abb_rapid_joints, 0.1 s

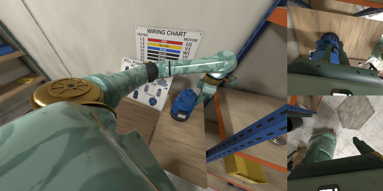R joints -10 43 -19 127 69 -113 81, 258 -288 -13, 0 -1 -100, -12 -99 1, 110. L joints 78 27 -64 80 118 -131 32, 549 175 213, -1 0 -100, -88 -47 1, 23. Torso joints 362. Base. Head 55 46. Camera 104 66 599, 40 57 -72, 82 -57 0
T_ROB_R: MoveAbsJ [-10.3,43.0,-19.1,126.9,68.9,-113.4,81.0], vmax, fine, tool0;
T_ROB_R: g_MoveTo 110.0;
T_ROB_L: MoveAbsJ [77.6,27.2,-63.9,79.8,118.3,-130.9,32.2], vmax, fine, tool0;
T_ROB_L: g_MoveTo 23.1;
Set_torso [361.7];
Set_base [0.0,0.0,0.0];
Set_head [55.0,46.0];

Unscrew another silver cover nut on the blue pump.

T_ROB_L: MoveAbsJ [74.8,26.5,-59.5,80.7,118.1,-134.9,5.8], vmax, fine, tool0;
T_ROB_L: g_MoveTo 24.1;
Set_base [0.0,0.1,0.0];
